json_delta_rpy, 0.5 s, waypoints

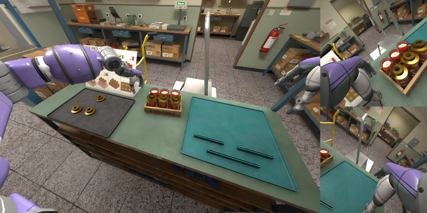R 497 -253 307, 0 0 -100, 100 0 0, 96, tips 15 -12 123, 21 106 124, 4 106 125, -13 107 122. L 566 306 149, -1 -1 -100, -99 14 0, 51, tips 15 -14 125, 24 -80 126, 6 -79 125, -10 -40 66. Base. Camera 139 26 509, 66 23 -72, 32 -95 0

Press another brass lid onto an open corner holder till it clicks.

{"right": {"position": {"x": 0.0, "y": -0.3, "z": -0.4}, "thumb": {"thumb_x": 0.0, "thumb_y": 0.1, "thumb_z": 0.0}}, "left": {"position": {"x": -18.7, "y": 193.2, "z": -53.9}, "rotation": {"roll": 0.6, "pitch": -0.1, "yaw": 15.1}, "thumb": {"thumb_x": 0.1, "thumb_y": 0.4, "thumb_z": 0.0}, "index": {"index_x": 0.0, "index_y": 0.2, "index_z": 0.0}, "middle": {"middle_x": 0.0, "middle_y": 0.5, "middle_z": -0.1}, "ring": {"ring_x": -0.1, "ring_y": 0.1, "ring_z": -0.5}}}
